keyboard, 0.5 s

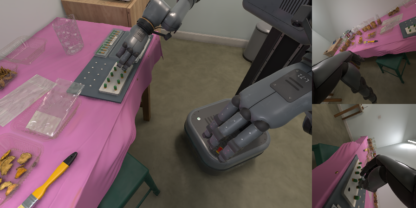R -116 409 517, -61 79 -8, -15 -21 -97, 13, tips 17 32 124, 25 62 125, 6 61 125, -13 41 66. L 153 270 161, 0 100 0, 93 0 37, 96, tips 17 13 122, 29 -106 123, 6 -107 125, -18 -107 121. Camera 1206, 0 78 62, 100 -1 0

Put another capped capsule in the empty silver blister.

R> a1 f10
